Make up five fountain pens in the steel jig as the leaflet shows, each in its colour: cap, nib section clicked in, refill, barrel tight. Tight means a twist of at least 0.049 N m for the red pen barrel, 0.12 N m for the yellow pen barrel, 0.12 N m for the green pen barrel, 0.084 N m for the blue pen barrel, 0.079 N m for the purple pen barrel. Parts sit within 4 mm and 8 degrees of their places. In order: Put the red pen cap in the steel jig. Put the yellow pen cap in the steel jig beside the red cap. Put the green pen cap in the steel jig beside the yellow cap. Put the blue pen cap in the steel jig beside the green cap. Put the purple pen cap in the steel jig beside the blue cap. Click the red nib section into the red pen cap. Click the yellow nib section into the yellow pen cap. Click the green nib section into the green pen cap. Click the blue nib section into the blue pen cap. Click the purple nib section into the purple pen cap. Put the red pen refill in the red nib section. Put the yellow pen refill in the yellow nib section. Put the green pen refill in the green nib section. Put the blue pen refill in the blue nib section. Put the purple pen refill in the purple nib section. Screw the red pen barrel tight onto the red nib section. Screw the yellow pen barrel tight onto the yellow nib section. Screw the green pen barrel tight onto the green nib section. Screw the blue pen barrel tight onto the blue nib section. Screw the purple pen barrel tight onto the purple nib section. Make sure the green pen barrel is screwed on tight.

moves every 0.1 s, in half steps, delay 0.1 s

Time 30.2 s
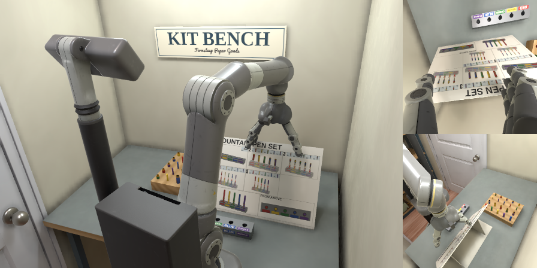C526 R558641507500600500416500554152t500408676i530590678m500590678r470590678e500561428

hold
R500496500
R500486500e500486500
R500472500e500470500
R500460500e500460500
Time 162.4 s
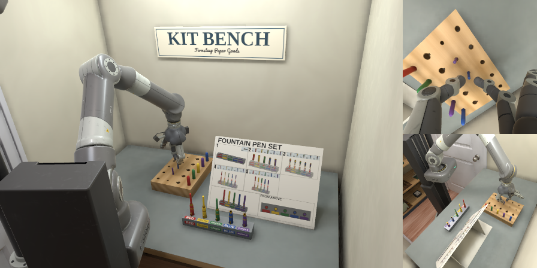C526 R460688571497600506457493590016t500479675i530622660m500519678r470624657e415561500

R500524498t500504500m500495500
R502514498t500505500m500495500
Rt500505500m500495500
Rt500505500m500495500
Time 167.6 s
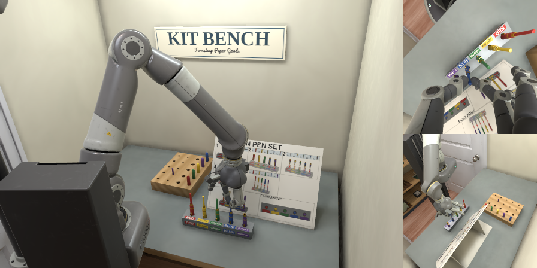C526 R514678478495599509458490590002t500486675i530598675m500511677r470595676e449539467

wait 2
Rt500503499m500494498
R500498500t500499500m500499500
Rt500499500m500501500
R500494500t500498500m500503500
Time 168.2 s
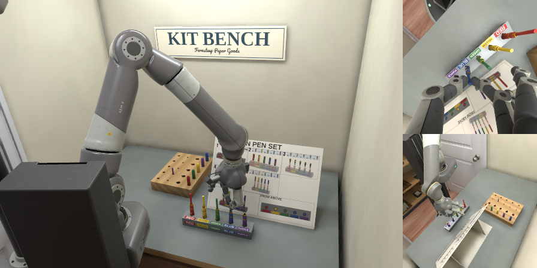C526 R514679478495599509458490590003t500485675i530598675m500511678r470595676e450539467

R500482500t500497500m500504500
R498470502t500491500i500508496m500510500r500509496
R491458507t500492500i500516491r500517491
R481454516i500516490r500517490
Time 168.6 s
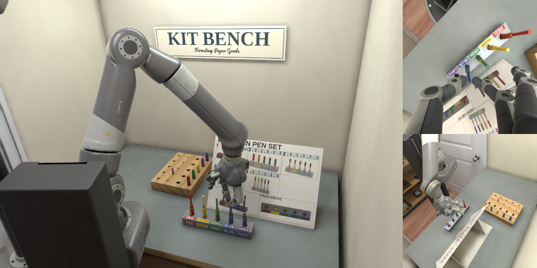C526 R514675478495599509458490590012t500481675i530600675m500516678r470597675e447537465

R455468538i500511492r500516489e452482484
R429488562i500505496r500514490
R415504584i500506495r500510492
R410512592498500498500r500506495
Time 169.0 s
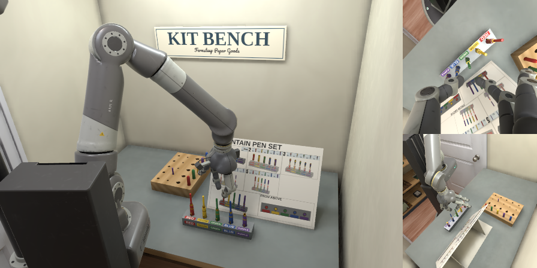C526 R505668486495599509458490590024t500475675i530613667m500522678r470618662e438533461

R410516598
R410516600i500512490
R417516604e457516542
R421516605500500500500i500509492
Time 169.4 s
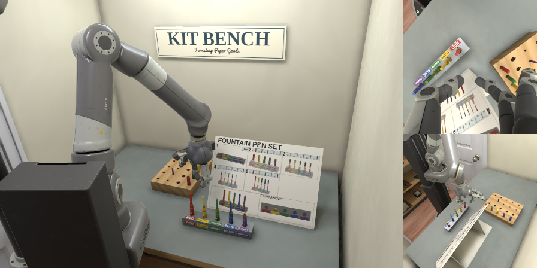C526 R485672507497600508458492590024t500475675i530616664m500523678r470624657e428533465

R423516611i500503497
R427516613
R434518614500500500500
R440520614e461546562
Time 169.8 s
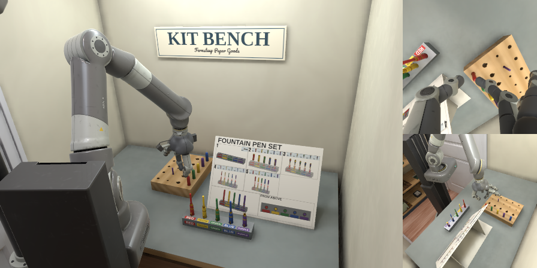C526 R468675531497600507458493590024t500475675i530625657m500523678r470625657e418539476

R447524607e467548559
R458528592e476548552
R475528560
R489524531
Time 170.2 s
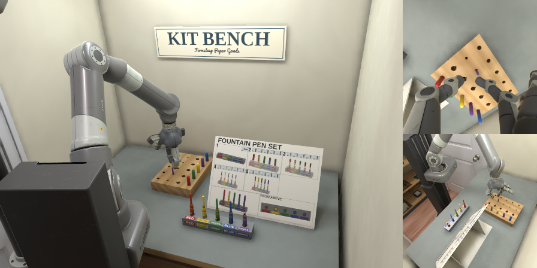C526 R456681554497600505458494591024t500475675i530625657m500523678r470625657e410550490

R499512510
R502504502
hold
hold
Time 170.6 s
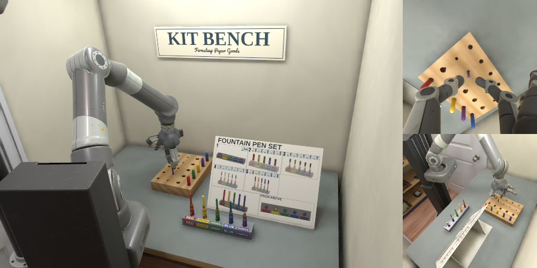C526 R454684559497600506458493591024t500475675i530625657m500523678r470625657e410553493

hold
hold
R500512500t500504500m500495500
R500526500
R502532498m500495500
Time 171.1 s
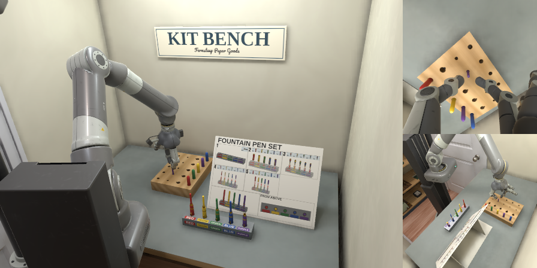C526 R454685559497600507458493590023t500476675i530625657m500522678r470625657e410554493

R502530500t500504500m500495500
R500524500t500504500m500495500
R500514500m500495500
Rt500504501m500495500
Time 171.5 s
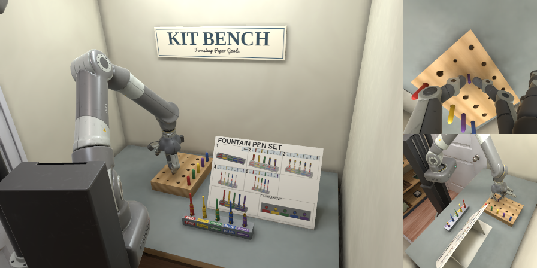C526 R455691559497600506458493590011t500480675i530625657m500515678r470625657e411557496

Rt500504501m500495500
R500500500t500504500m500495500
Rt500501499m500498499
Rt500504498i500497503m500493497r500497502
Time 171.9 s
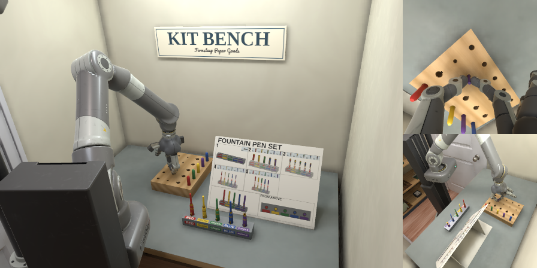C526 R455692559497600507458493590004t500484676i530625657m500511679r470625657e411557496

R500498500t500507497i500493506m500488494r500493506
R500484500t500508497i500493506m500487494r500493506
R500466500t500509497i500492506r500492506
R500442496i500492506r500492506
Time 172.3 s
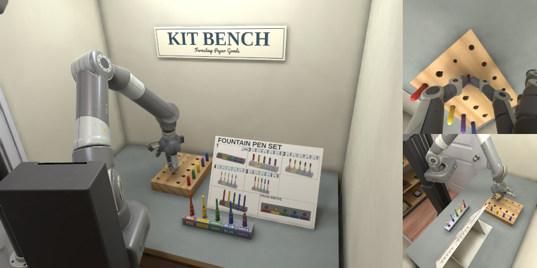C526 R455691559497600507458493590002t500484676i530619662m500510678r470619662e411556496

R501424488i500492506r500492506
R503410464i500492505r500492505e491446439
R504406431i500492505r500492505e493434418
R511422399i500492505r500492505e506430403
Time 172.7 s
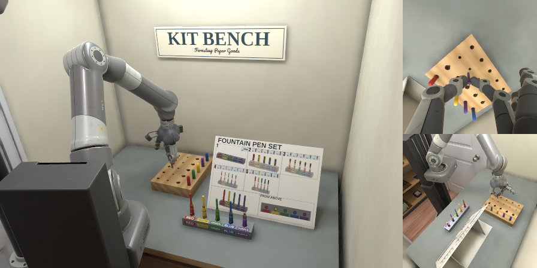C526 R455675555497600507458492590001t500485676i530610669m500510678r470609669e410547486

R520448378i500492505r500492504
R531472371
R541484368
R551488371r500496502
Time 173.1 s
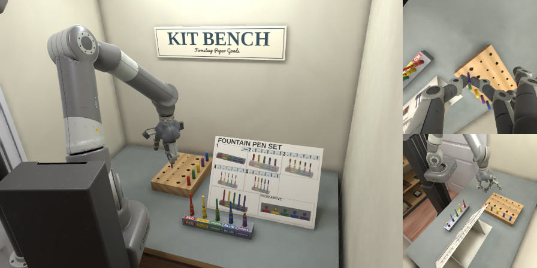C526 R459662530497600508458491590001t500485676i530601674m500510678r470599674e414532463

R562488376
R576488385
R589488394
R600488405
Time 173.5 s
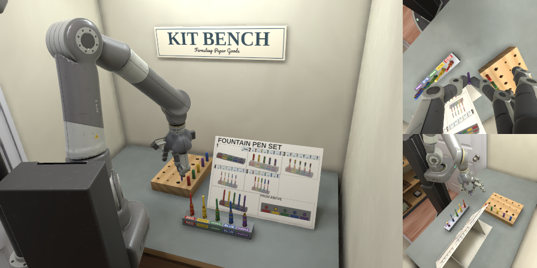C526 R472659503497600508458491590001t500485676i530599675m500510678r470595676e424526443

R607488414
R608490428e509512555
R607492443e513520579
R603500455e529526584
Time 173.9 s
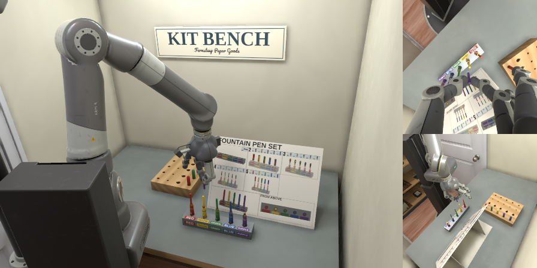C526 R495657484496600508458491590001t500485676i530599675m500510678r470595676e428526444

R597510464498500498500
R592518470
R582540475
R569562482
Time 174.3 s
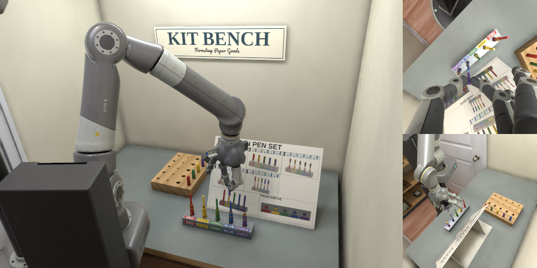C526 R516658476496600507458492590001t500485676i530599675m500510678r470595676e438533461

R543562490
R518546496
R502524498
hold
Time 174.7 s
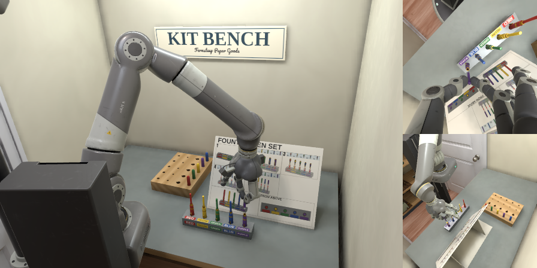C526 R527671473496600506458493590001t500485676i530599675m500510678r470595676e451541470

hold
hold
R498508502e501506510
R498514500
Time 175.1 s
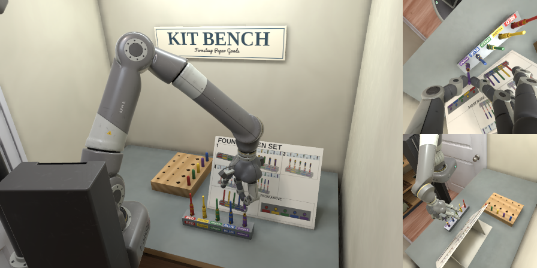C526 R527672473497600506458493590001t500485676i530599675m500510678r470595676e451541470

R500514500498500500500
R500510500
hold
hold
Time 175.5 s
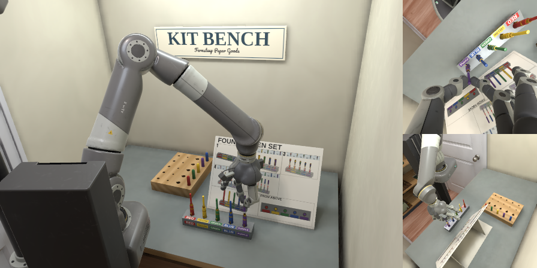C526 R527674473497600506458494590001t500485676i530599675m500510678r470595676e452543473

hold
R500502498
R502504500
R500506500
R500508500
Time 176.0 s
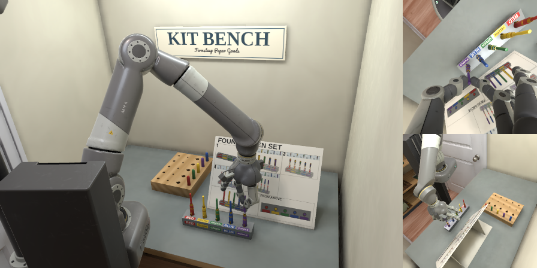C526 R527675473497600506458494590001t500485676i530599675m500510678r470595676e453543473

R500512500
R500512500
R500514500
R500512500
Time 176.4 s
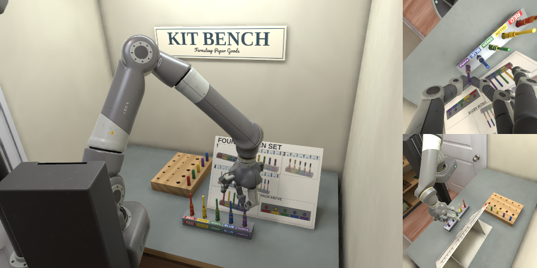C526 R527678473497600506458494590001t500485676i530599675m500510678r470595676e454544474

R500508498
hold
R498500500
hold
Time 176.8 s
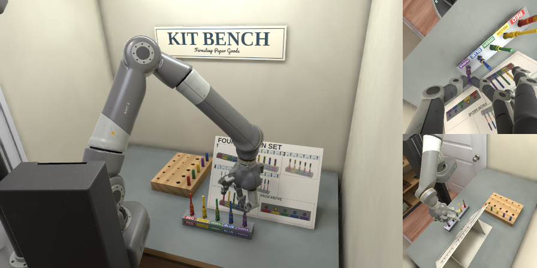C526 R527679473497600506458494590001t500485676i530599675m500510678r470595676e455545474

Rt500506497m500491496
R500500500t500502499m500497499
R500498500t500499500m500501500
Rt500498500m500502500
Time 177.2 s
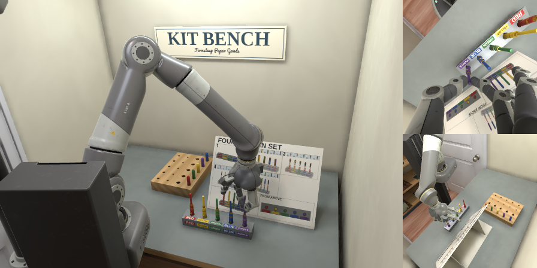C526 R527679473497600506458494590003t500484676i530599675m500511678r470595676e455545474

R500496500t500497500m500503500
R500492500t500496500m500504500
R500490500t500488500i500512492m500513500r500514492
R500494500i500519488m500513500r500517491
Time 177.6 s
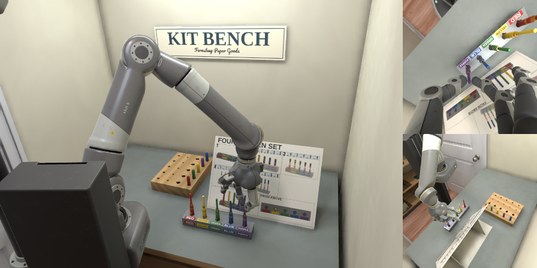C526 R527678473497600506458494590011t500481676i530600675m500515678r470596676e454544474

Ri500519487r500516490
Ri500513490r500515489
Rr500513490
R500498500i500505496r500510492
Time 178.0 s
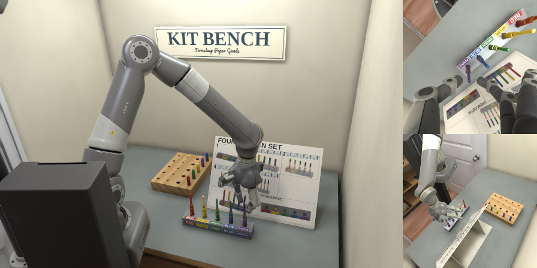C526 R527677473497600506458494590032t500471676i530619662m500527678r470617663e454544473

R500490500i500505496e500492502
R500476500i500504496e500478502
R500462500r500503497e500464500
R500450500i500503497r500505496e498456496
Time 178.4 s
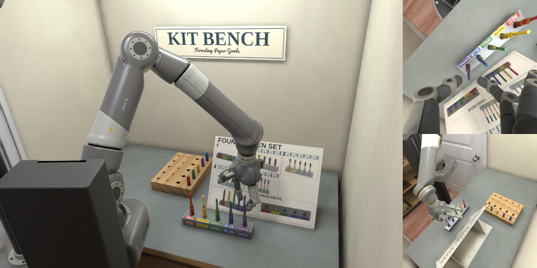C526 R527673473497600506458494590032t500471676i530622659m500527678r470621660e453542474

R500448500i500503497e496454496
R500454500r500502498e498458500
R500462500e502460502
R500462500i500503497e502460502
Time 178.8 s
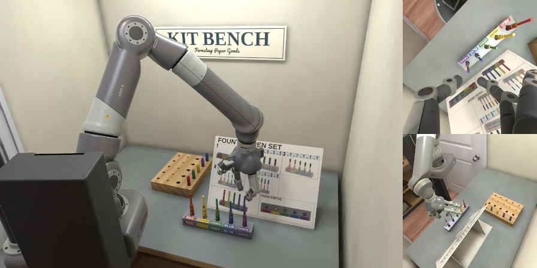C526 R527663473497600506458494590032t500471676i530620661m500527678r470625657e453532473

R500462500e502460502
R500470500i500503497e506464505
R500486500
Ri500503497
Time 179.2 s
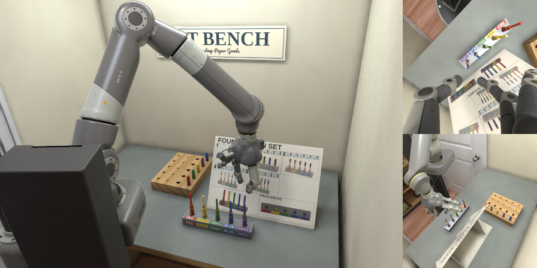C526 R527655473497600506458494590032t500471676i530619662m500527678r470624657e453523474

Ri500503497
Ri500506494
hold
R498500500
R489502507
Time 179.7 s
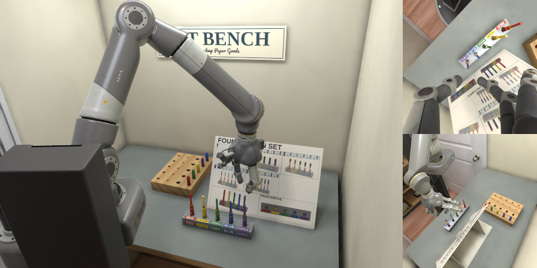C526 R527656473497600506458494590032t500471676i530618663m500527678r470624657e454523474

R475506516
R453512534500498500500
R430520552500496500500
R415524568500496500500e449494516
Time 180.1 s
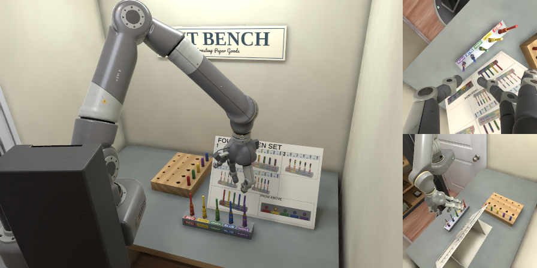C526 R523657476497600506458494590032t500471676i530619662m500527678r470624657e450522474

R408528578500494500500e444498523
R409530586500494500500e446504525
R412530592502494500500e448510529
R418532595502492500500
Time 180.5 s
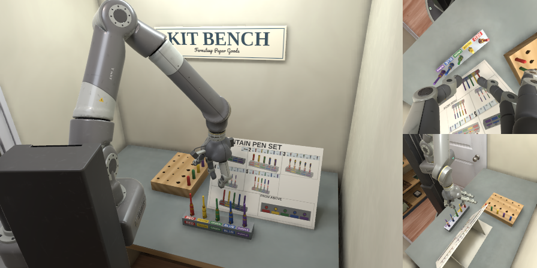C526 R502663494497600505454494588032t500471676i530619662m500527678r470624657e438521479

R422532599500492500500
R429534603500494502500
R435536606502494502500
R446538597502494500500e466540545
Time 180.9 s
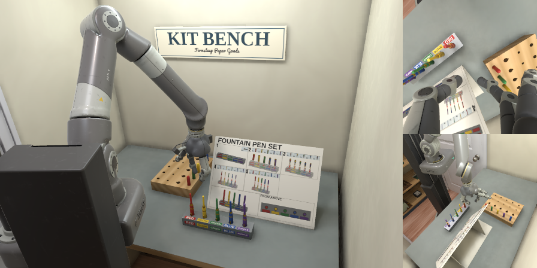C526 R484671516497600505449494586032t500471676i530619662m500527678r470624657e428526488

R455536584502496500500e470542543
R469530559e485532531
R487524533e498520518
R497512514e503510508
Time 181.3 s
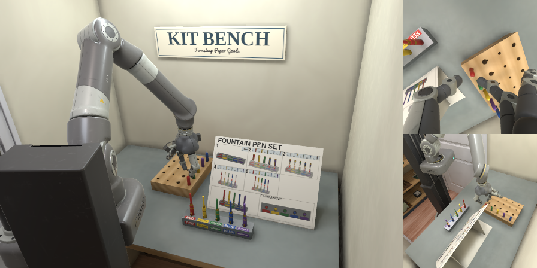C526 R474679534496600505447494585032t500471676i530619662m500527678r470624657e421535497

Re504502502
R500498500502498500500
R502500498
hold
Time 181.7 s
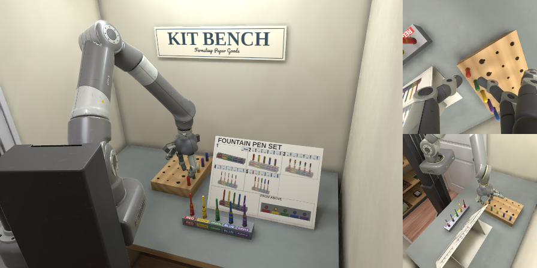C526 R473680536496600506446493584032t500471676i530619662m500527678r470624657e422536498

hold
hold
R500514500t500505500m500495500
R500528500
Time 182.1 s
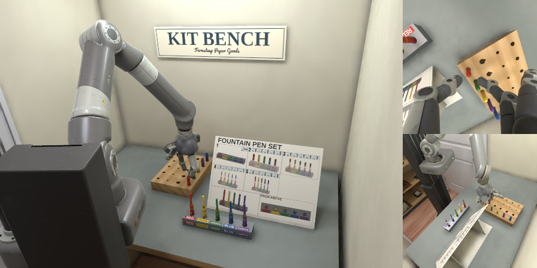C526 R474681536496600506446493584032t500471676i530619662m500527678r470624657e422536498

R500536500m500495500
R500534500t500505500m500495500
R500526500t500505500m500495500
R500514502m500495500
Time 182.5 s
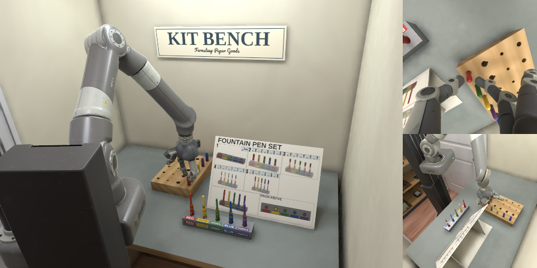C526 R474688536496600506446493584021t500476676i530619662m500521678r470624657e424540501

R500506500t500505500m500495500
Rt500505500m500495500
Rm500495500
Rt500502499i500505495m500495498r500499501
